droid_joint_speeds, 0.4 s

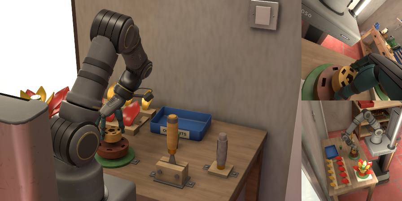R joints 13 30 23 105 15 75 -145, 366 93 885, 0 2 -100, -83 56 1, 55, tips 15 1 106, 20 70 109, 4 67 107. Torso joints 526. Base. Camera -697 -588 1592, 80 41 -43, 45 -89 -1

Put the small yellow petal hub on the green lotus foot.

[-0.01, 0.06, -0.01, 0.01, -0.01, -0.07, -0.01, 0.50, 0.000, 0.000, 0.000, 0.000, 0.000, 0.000, 0.000, 0.000, 0.000, 0.000, 0.000, 0.000, 0.000]
